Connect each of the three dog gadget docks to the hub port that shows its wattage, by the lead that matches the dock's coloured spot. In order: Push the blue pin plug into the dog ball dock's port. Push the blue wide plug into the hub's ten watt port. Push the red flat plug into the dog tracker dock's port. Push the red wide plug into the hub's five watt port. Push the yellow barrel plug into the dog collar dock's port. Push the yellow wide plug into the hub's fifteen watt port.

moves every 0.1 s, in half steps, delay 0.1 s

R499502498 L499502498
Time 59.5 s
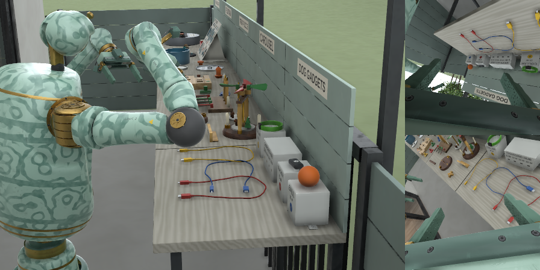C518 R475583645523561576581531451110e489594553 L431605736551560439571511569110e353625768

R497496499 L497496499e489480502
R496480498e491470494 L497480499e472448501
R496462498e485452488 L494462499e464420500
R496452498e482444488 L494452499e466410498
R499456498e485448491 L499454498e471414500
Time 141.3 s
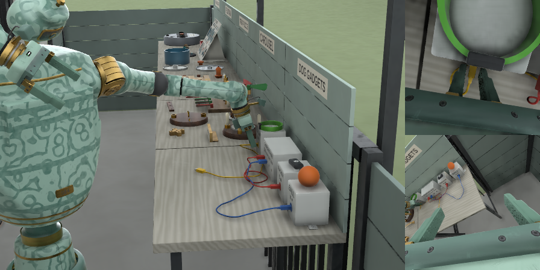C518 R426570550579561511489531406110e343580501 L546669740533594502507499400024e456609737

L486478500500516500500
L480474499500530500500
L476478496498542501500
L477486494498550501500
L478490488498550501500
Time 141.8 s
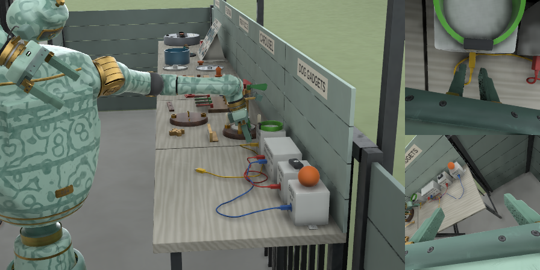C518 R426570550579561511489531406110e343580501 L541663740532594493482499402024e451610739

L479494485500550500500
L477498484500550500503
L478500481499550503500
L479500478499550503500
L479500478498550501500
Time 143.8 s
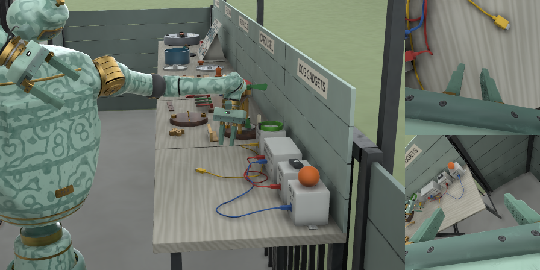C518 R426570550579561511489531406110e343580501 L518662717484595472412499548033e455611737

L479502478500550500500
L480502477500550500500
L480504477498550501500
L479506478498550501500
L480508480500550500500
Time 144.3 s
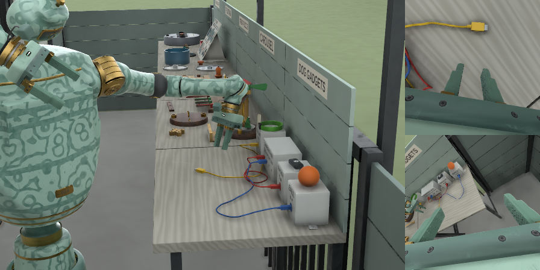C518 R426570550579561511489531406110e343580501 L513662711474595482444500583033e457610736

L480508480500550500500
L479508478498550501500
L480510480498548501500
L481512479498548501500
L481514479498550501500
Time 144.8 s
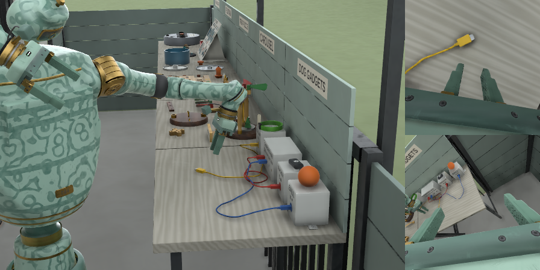C518 R426570550579561511489531406110e343580501 L507664705469595496486500599033e458611735

L480514480500550500500
L480514480500550500500
L481516481498550501500
L482516480497550499500
L482516480497548499500
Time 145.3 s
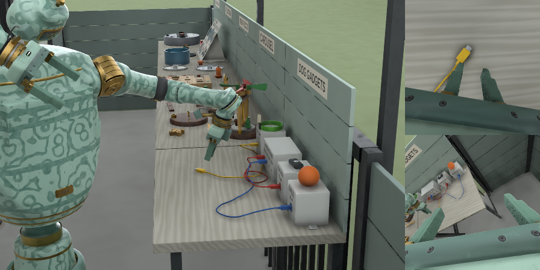C518 R426570550579561511489531406110e343580501 L502667699470595511534500594033e458614734

L481514481498546501500
L485512484500536500500
L491508489500524500500
L494506494498512501500
L497504499
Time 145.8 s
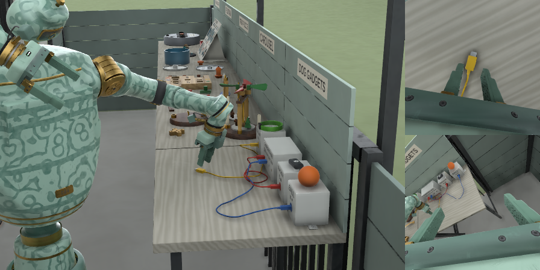C518 R426570550579561511489531406110e343580501 L499670695476595519563500578033e458616733

L500502500500500500500
hold
hold
L498506501e496508498
L498510501e496510498
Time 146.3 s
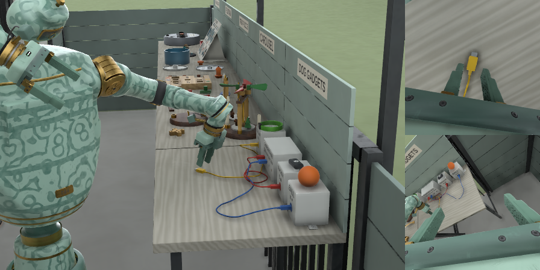C518 R426570550579561511489531406110e343580501 L498670695476595520563500578033e458617733

L498512501
L498512501500502500500
L498512501
L498512501500500500497
L498512501
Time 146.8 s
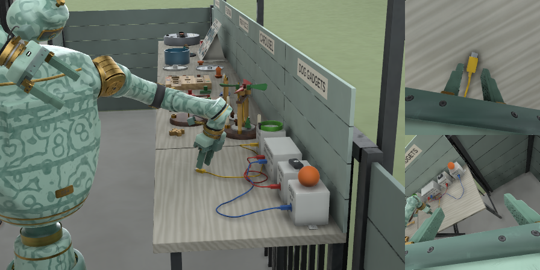C518 R426570550579561511489531406110e343580501 L498673695476595520564500577032e457620732

L497512499
L496512500
L497512502e498494504
L497512502e500490504
L498512504e500490504
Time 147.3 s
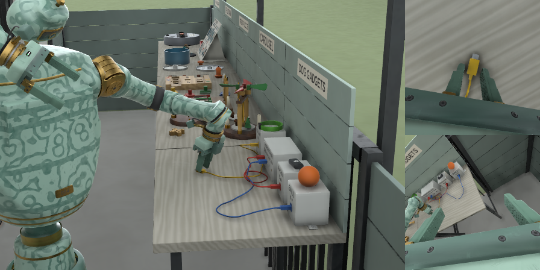C518 R426570550579561511489531406110e343580501 L497675695476595520563500577030e456620732

L498512504e497498502
L497512502
L497512502
L497512502
L500502500
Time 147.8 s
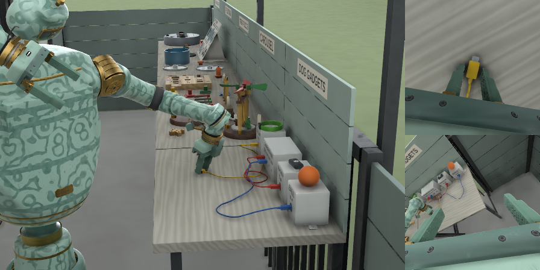C518 R426570550579560511489531406110e342580501 L497677696476595520564500577030e455621732

hold
hold
hold
hold
hold
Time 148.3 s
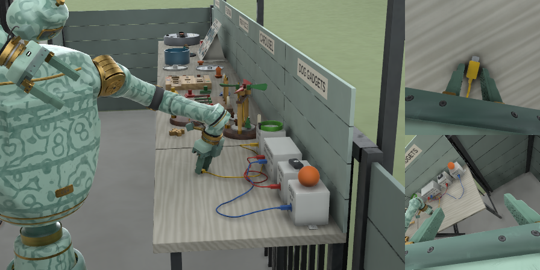C518 R426570550579561511489531406110e342580501 L497677696476595520563500577030e455621732

L500502500500500500470
hold
hold
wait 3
L501496502500494500500
L504488500500484500500
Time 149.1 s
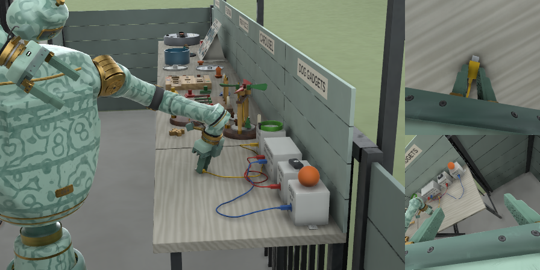C518 R426570550579561511489531406110e342580501 L497677696476595519563500578017e455620733

L508484497502472499500
L509482496502462499500
L514480496500456500500
L516482495500454500500
L517484496500454500500
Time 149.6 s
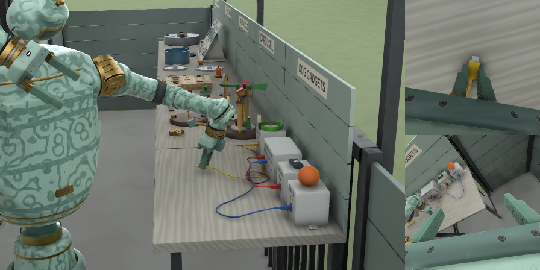C518 R426570550579561511489531406110e342580501 L500672695471595511536500593017e459614734

L515484497499454498500
L514484496501454497500
L514486496502454499500
L516486495500454500500
L516486495500456500500
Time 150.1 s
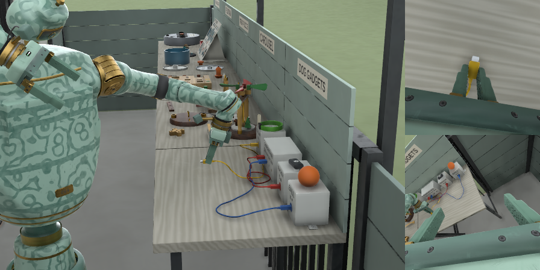C518 R426570550579561511489531406110e342580501 L503667694469595498493500600017e460610735

L516488495502456499500
L517488496502454499500
L518490495500454500500
L518492495500454500500
L518494495500454500500
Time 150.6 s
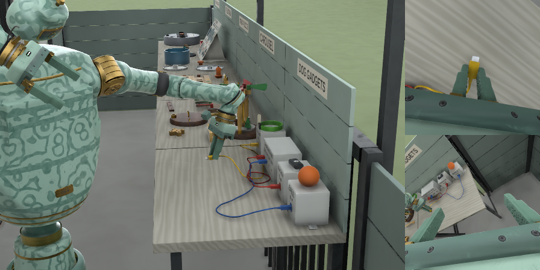C518 R426570550579561511489531406110e342580501 L508663693472595485452500588017e460608735

L517494494501456497500
L520496494501454497500
L520498494500454500500
L520500494500454500500
L522500493502454499500
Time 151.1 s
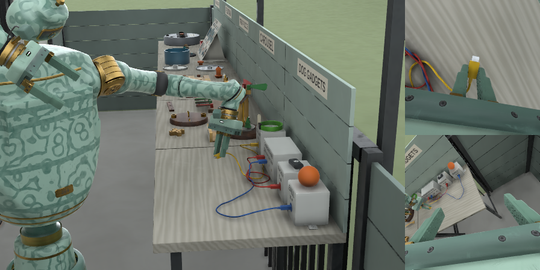C518 R426570550579561511489531406110e342580501 L513662691481595475420500560017e458609736

L522500493502454499500
L522502493499456498500
L521504496499456498500
L523502495502454499500
L522502493502454499500
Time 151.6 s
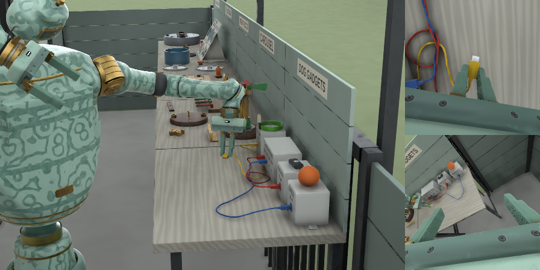C518 R426570550579561511489531406110e342580501 L519662690494595469402500521017e457609736

L522502493500454500500
L522502493499454498500
L523502495501454497500
L523502495502454499500
L522502493500454500500
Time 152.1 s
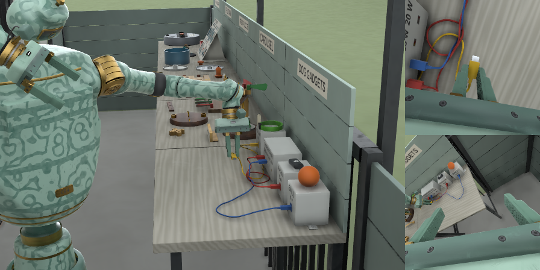C518 R426570550579561511489531406110e342580501 L526661688507595470402501478017e457609737

L522502493500456500500
L523502495500456500500
L523502495502454499500
L522504493501454497500
L522504493501454497500
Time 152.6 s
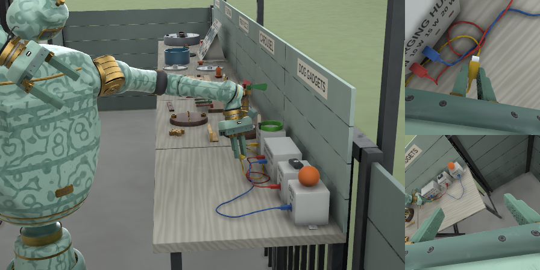C518 R426570550579561511489531406110e342580501 L532661686519595476420500440017e459607736

L521504496500454500500
L521506496500454500500
L521508496500454500500
L519512497502454499500
L521514499501454497500
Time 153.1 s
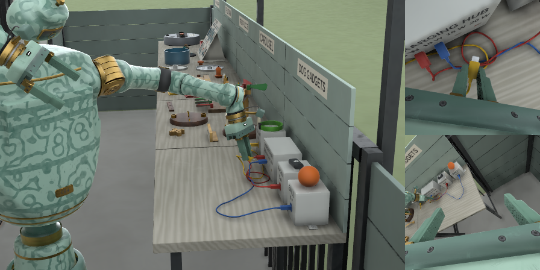C518 R426570550579561511489531406110e342580501 L538663685527595485452500412017e464603734

L519516500501454497500
L519518500500454500500
L517520501500454500500
L516522502500456500500
L511518502500466500500
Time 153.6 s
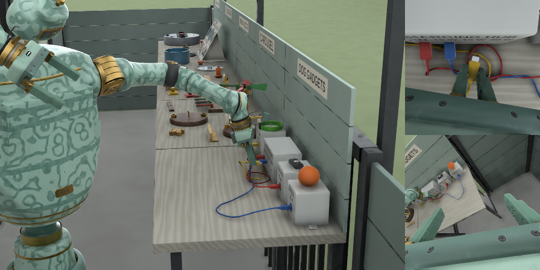C518 R426570550579561511489531406110e342580501 L543667685531595498493500400017e472597730

L507512500502478499500
L504508500501490497500
hold
hold
hold
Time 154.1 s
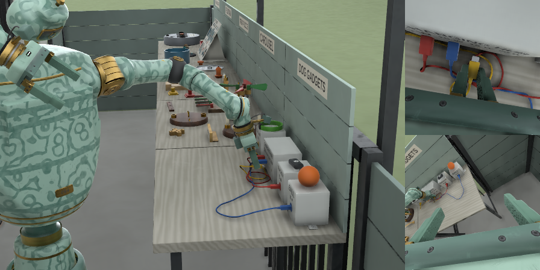C518 R426570550579561511489531406110e342580501 L544669685532595502507500400017e474595728

hold
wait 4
L505500497499498503500
L509500496
L512500497500498500500
L510502501
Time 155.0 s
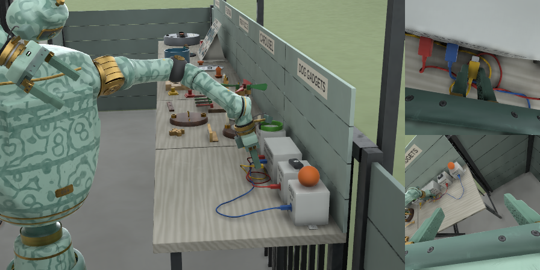C518 R426570550579561511489531406110e342580501 L546669684531595502508500400017e476593726

L510502501
L509502499
L510502501
L511502502
L513502501
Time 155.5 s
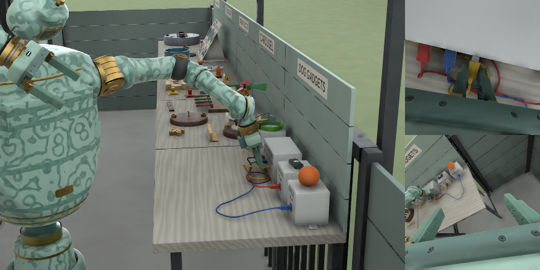C518 R426570549579561511489531406110e342580501 L548669684531595503508500400017e478591725

L514502500
L517502501
L520502501
L523502502
L524502501
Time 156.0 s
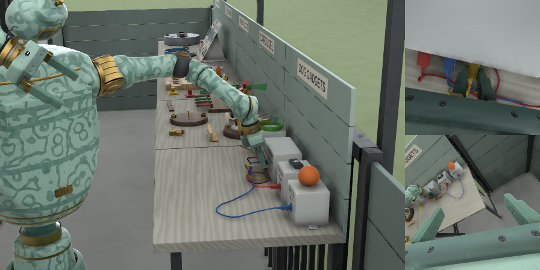C518 R425570550579560511489531406110e342580501 L550669685529596502508500400017e481589722

hold
hold
hold
L510502501501500497500
L502502499500500500513
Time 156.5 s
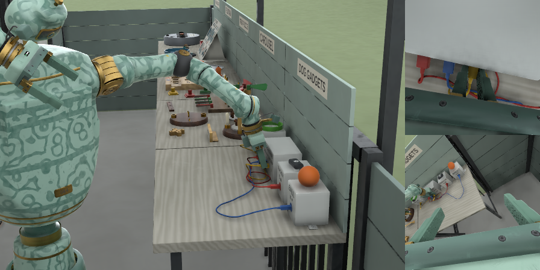C518 R425570550579560511489531406110e342580501 L550669685529596502508500400017e481589722

L501502497
L497502499
hold
L498498501
L496488500
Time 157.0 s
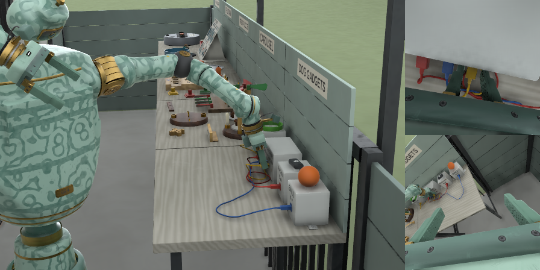C518 R426570550579560511489531406110e342580501 L550669684529596502508500400030e480589723

L487474499500500500516
L469450496
L449432495498500501530
L432428494
L420430495501500502526
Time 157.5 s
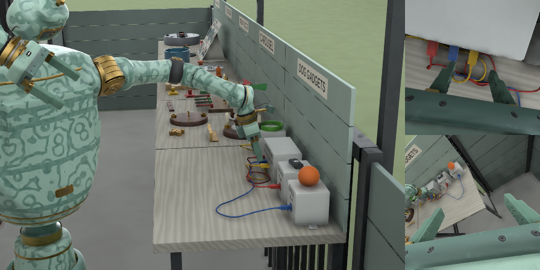C518 R426570550579561511489531406110e342580501 L542656684529596501508499400074e470600731

L417434494
L423440495501500502509
L443456497
L463474498501500502500
L482490498
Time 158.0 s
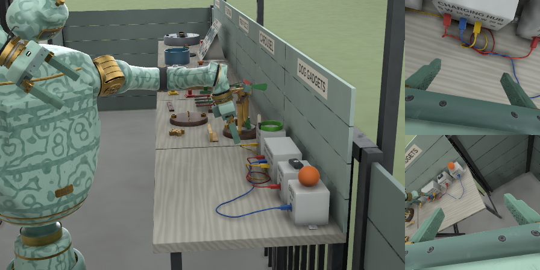C518 R426570550579561511489531406110e342580501 L524640683529596502508499400110e461605735

hold
hold
hold
hold
hold
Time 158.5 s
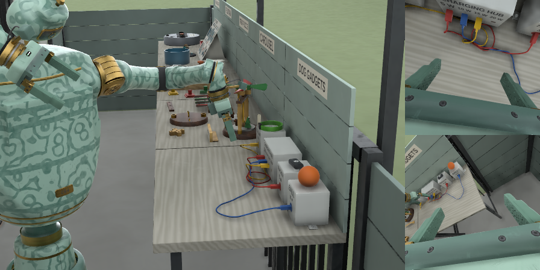C518 R426570550579561511489531406110e342580501 L522640682528596502508500400110e462604735

hold
hold
hold
hold
hold
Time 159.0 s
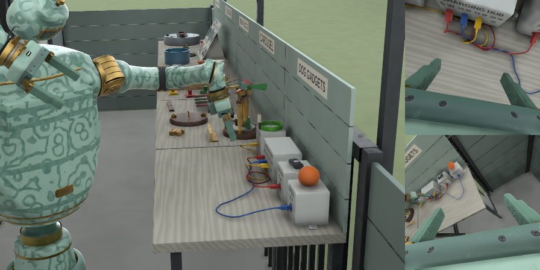C518 R426570550579561511489531406110e342580501 L522640682528596502508500400110e462604735

done
